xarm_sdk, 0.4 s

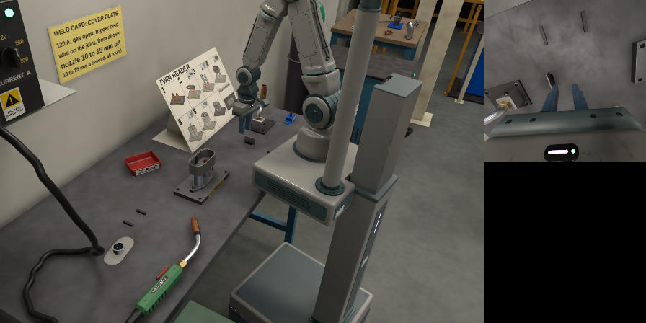R 365 13 89, 0 0 -100, -2 100 0, 27. Base. Camera -457 1079 892, 50 -64 -58, -77 -64 5
arm.set_servo_cartesian([365.4, 13.0, 89.2, 179.8, 0.1, -179.0])
arm.set_gripper_position(206)
base.move(0.0, 0.0, 0.0)

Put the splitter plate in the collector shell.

arm.set_servo_cartesian([371.5, -28.0, 78.6, 180.0, -0.2, -167.8])
